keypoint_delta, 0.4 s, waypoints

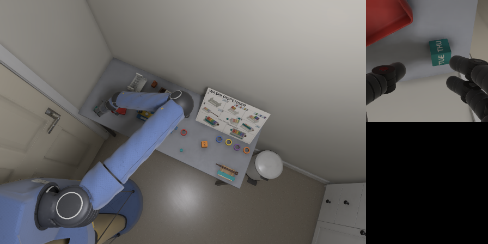R -500 1486 556, -48 84 25, -63 -13 -77, 56, tips 0 -40 176, 15 39 178, -15 38 178. Base. Camera 1593, 3 96 29, 100 -3 0

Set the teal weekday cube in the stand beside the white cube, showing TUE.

R473523488473478514499496505t500500500i500500500m500500500
